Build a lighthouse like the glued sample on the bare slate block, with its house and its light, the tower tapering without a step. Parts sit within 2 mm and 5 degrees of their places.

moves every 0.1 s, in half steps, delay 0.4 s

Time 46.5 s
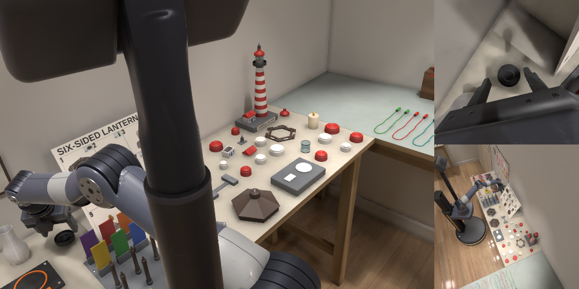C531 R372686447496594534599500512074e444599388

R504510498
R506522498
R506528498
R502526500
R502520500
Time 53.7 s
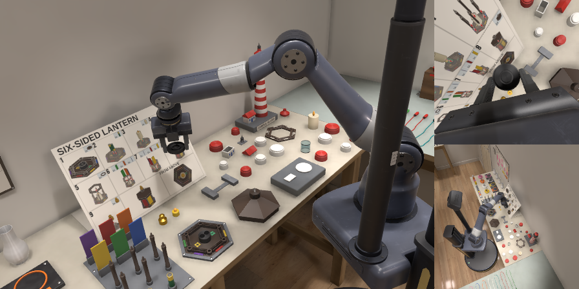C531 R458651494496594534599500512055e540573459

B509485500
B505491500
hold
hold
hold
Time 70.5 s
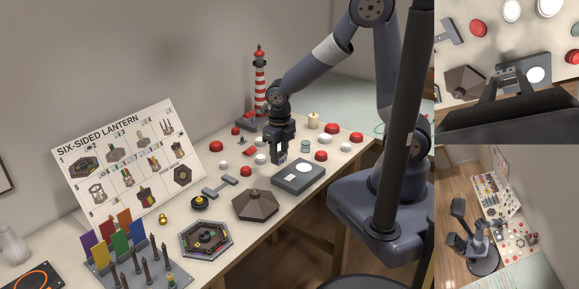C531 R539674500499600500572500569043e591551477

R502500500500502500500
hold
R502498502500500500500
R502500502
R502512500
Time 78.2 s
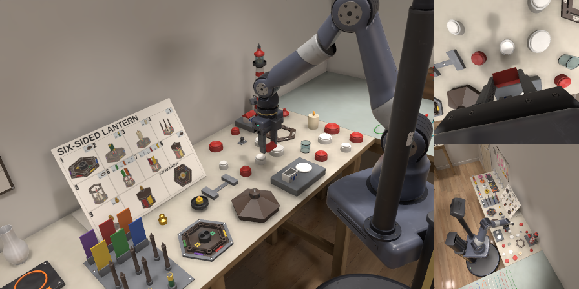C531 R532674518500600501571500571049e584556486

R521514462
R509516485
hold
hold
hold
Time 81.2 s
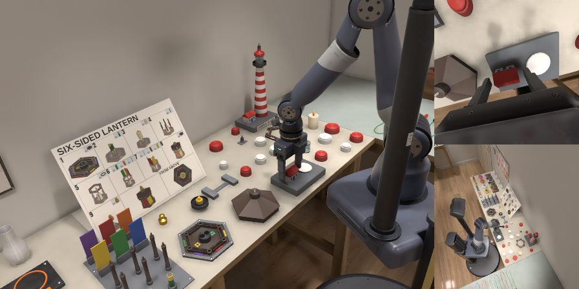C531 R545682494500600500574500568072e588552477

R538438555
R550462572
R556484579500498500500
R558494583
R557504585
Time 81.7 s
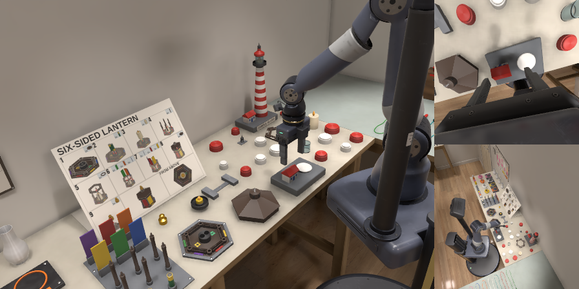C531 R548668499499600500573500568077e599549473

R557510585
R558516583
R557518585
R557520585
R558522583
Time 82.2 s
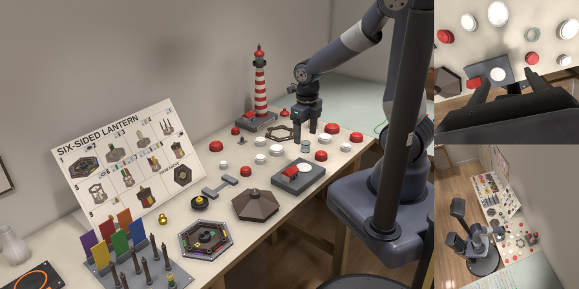C531 R563666521499600500573501568077e606548476

R558524583
R556524583
R555526585
R556526583
R558528583
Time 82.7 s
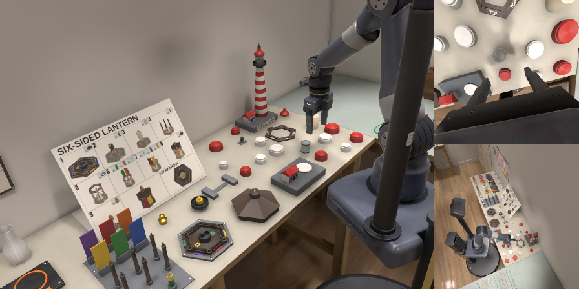C531 R578670543499600500573501568077e605550489

R556528581
R552530576
R549532568
R533532545
R516526523
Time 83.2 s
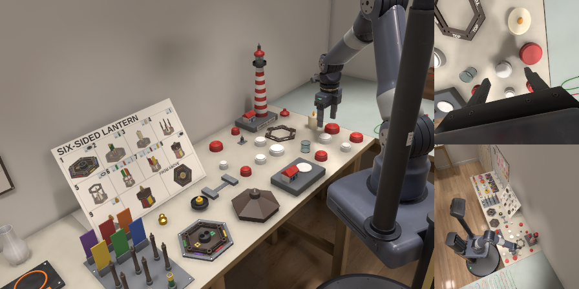C531 R593677565499600500573501568077e607557506

R506514506
R502504500
hold
hold
hold
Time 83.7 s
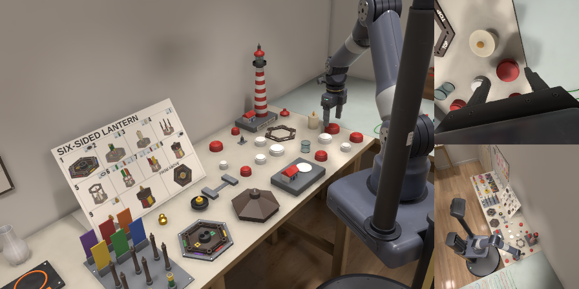C531 R602685578500600500573500568077e610565520

hold
hold
R498498498
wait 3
R504512500
R506526500
R504536500
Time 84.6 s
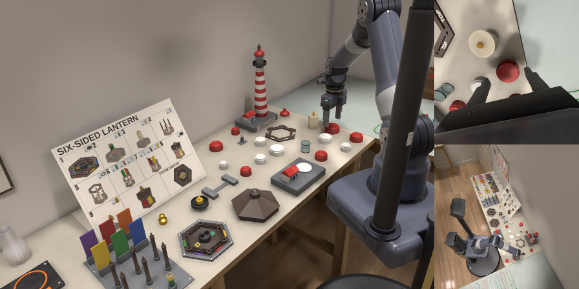C531 R602685578500600500573500568077e610565520

R502534498
R500526498
R500514498
R500506498
hold
R502498500
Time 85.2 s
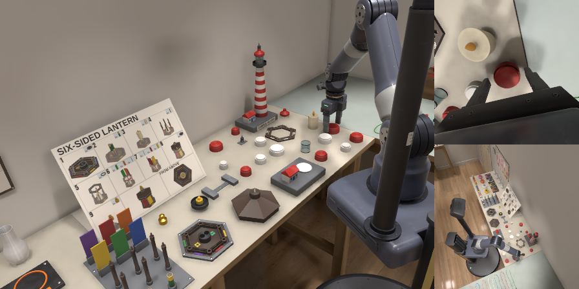C531 R602692578500600500573500568077e610569524

R502498500
hold
hold
R500498498500498500472
hold
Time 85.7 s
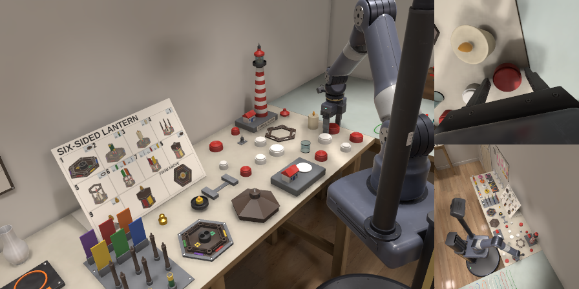C531 R602694578500600500573500568077e610570525

R500500498500500500500
hold
hold
hold
R502490500
R502472498
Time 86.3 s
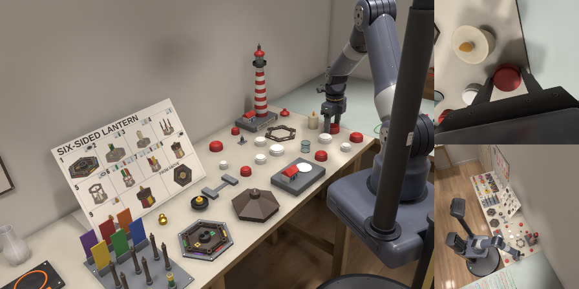C531 R602694578500600500572500569059e610570525

R495448490500494500500
R484426471500486500500
R472426450500480500500
R459440431500476500500
R452458420498474500500
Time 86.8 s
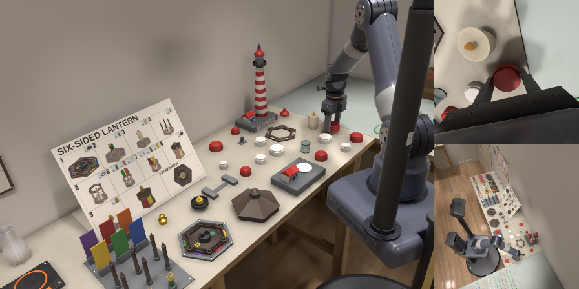C531 R602690578500600500572500569058e610568524

R449474414498472500500
R449484412498470502500
R447490409500468502500
R447494409500470502500
R449498410498470500500
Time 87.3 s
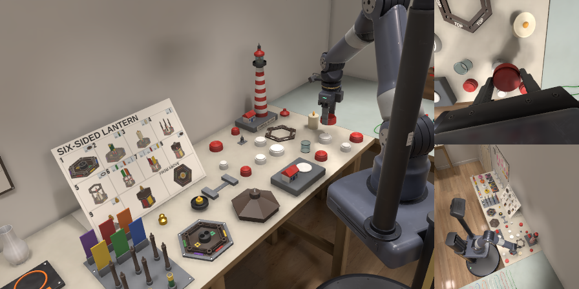C531 R592675562500600500556500583058e608557506

R447500411498470500500
R447502409500470500500
R447504409500470502500
R447506411498472502500
R449508414498474502500
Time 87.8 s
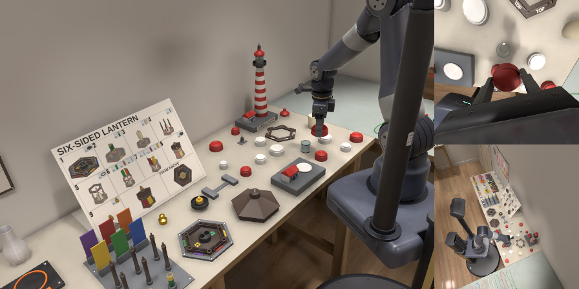C531 R578673538500600500530500595058e605551490

R451514416498476502500
R459518433500482500500
R477522462500490500500
R489518485
R498510496
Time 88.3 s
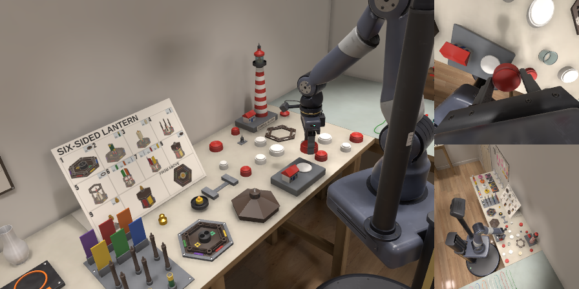C531 R563675514500600500504500600058e602549480

hold
hold
hold
hold
hold
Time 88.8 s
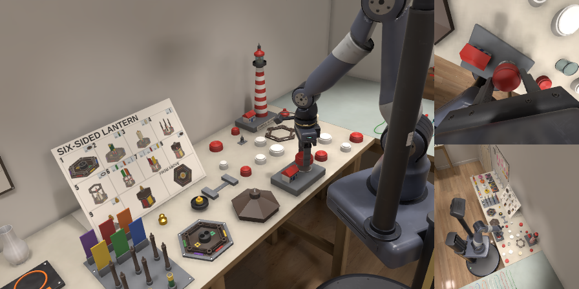C531 R558679506500600500498500600058e597550479

hold
R502500502
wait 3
R502512500
R502524502
R502526502
R502524500
R502518500
R500514500
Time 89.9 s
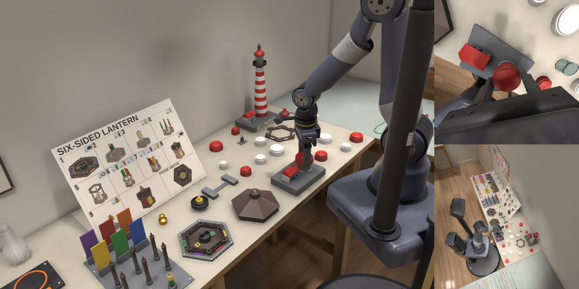C531 R558680506500600500498500600058e596550480

R502508500
R502506500
R502504500
hold
hold
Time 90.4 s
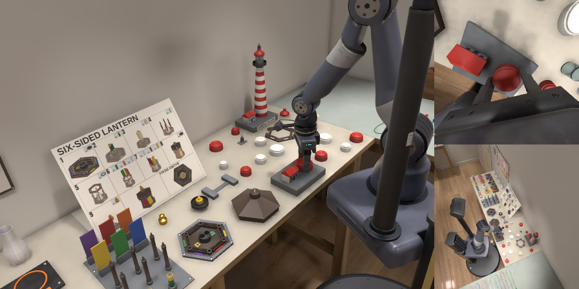C531 R558686506500600500498500600058e591552484

R502500500
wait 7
R502500500500500500517
hold
hold
hold
hold
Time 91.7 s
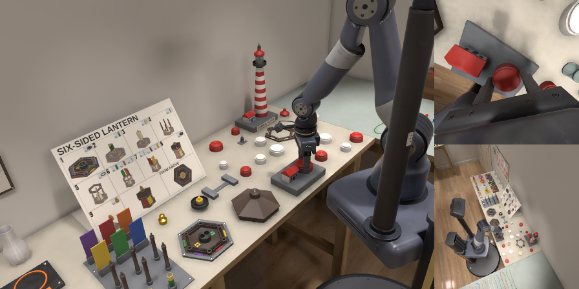C531 R558687507500600500498500600058e590553484

hold
R500478500
R500458506
R490442525500504500500
R480442551498508500500
R468464576500512500500
R460492593500514500500
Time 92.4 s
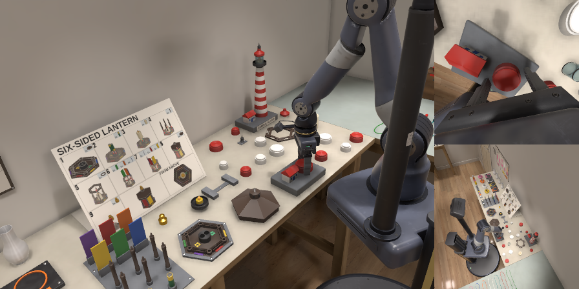C531 R558685507500600500498500600075e592552483

R458514599500516500500
R460524597500516500500
R461530591502514500500
R465536585502512500500
R477536556
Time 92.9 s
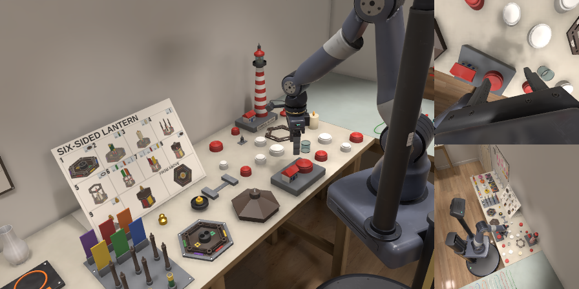C531 R552675522500600500506500600075e594552486

R490532527502504502500
R498516506
hold
R502498498500500500500
hold
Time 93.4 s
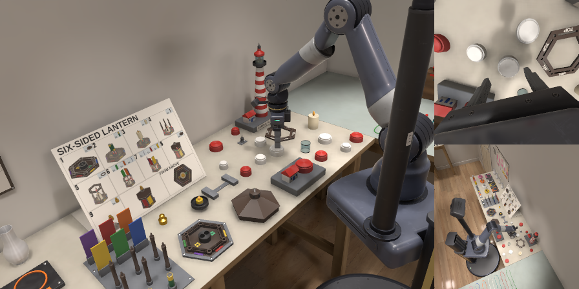C531 R542683545501600499517501598075e582563503

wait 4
R502498498
hold
hold
hold
R502512500
R502526500
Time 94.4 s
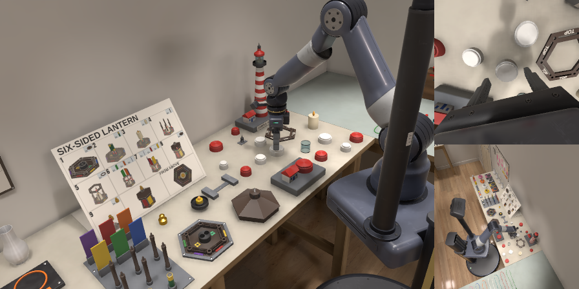C531 R541685545500600500518500598075e581564504

R502534498
R502534498
R502526498
R502514500
R502504500
hold
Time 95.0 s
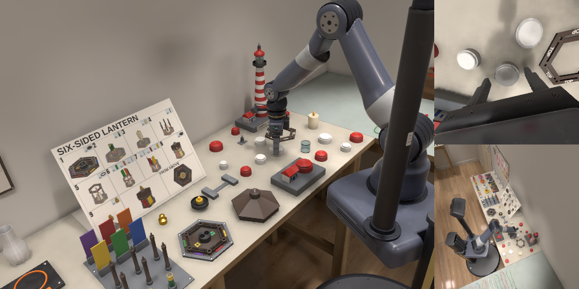C531 R541691545500600500518500598075e579566506

hold
R502498498500500500471
hold
hold
hold
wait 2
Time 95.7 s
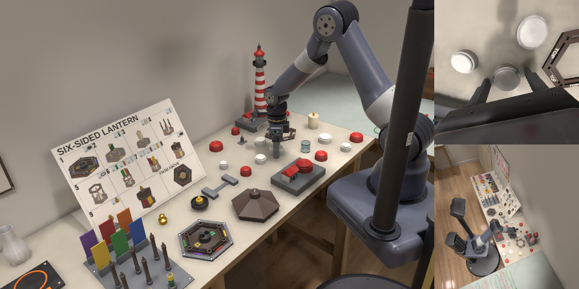C531 R542694545500600500518500598074e577568508

R502490500
R502472498
R509452483
R522440456
R532438430
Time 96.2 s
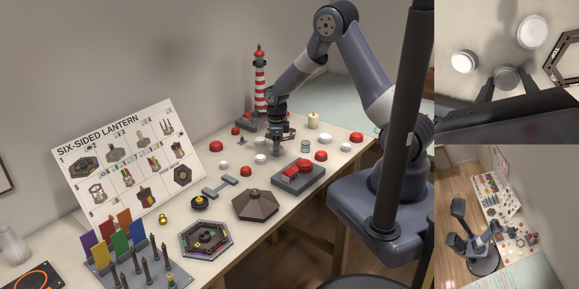C531 R542694545500600500518500598056e577568508

R539444415
R541454409
R544460407
R544468407
R541478411
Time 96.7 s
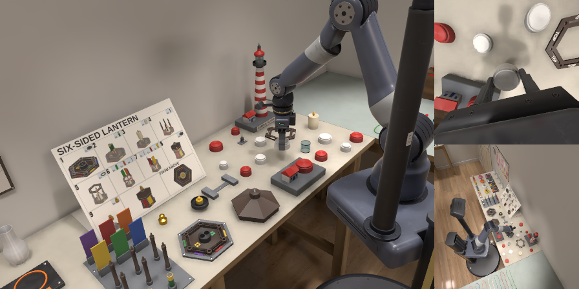C531 R546681535500600500518500598056e585559497

R534490426
R519508457
R507516483
hold
hold
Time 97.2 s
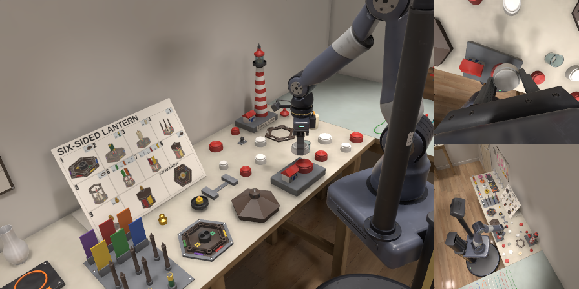C531 R557672510500600500518500598056e600549479

hold
hold
hold
R502500502
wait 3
R500512500
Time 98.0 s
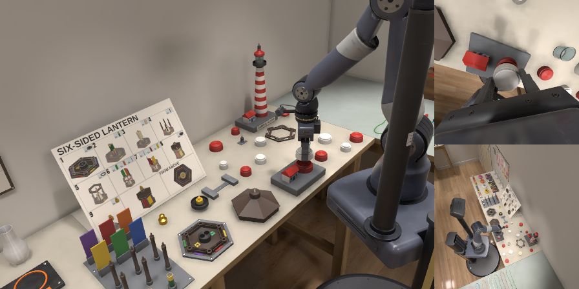C531 R559674506500600500518500598056e601549476

R500524500
R502528500
R502524500
R502518500
R502512500
R502508500
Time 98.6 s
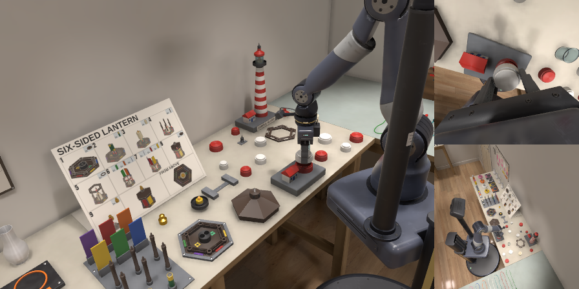C531 R558678507500600500518500598056e599549478

R502508500
hold
hold
R502500500500500500517
hold
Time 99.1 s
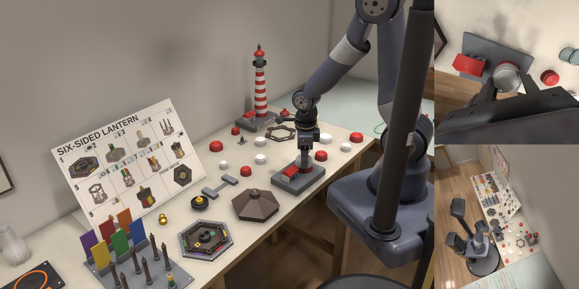C531 R558682507500600500518500598056e595551481

hold
hold
hold
hold
R500480500
